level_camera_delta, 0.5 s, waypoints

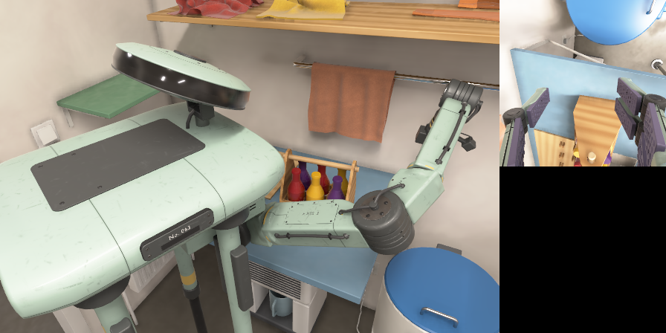R 432 586 816, -7 96 26, -39 21 -90, 80. Base. Camera 817, -4 56 83, 100 6 0

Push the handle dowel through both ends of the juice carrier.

done
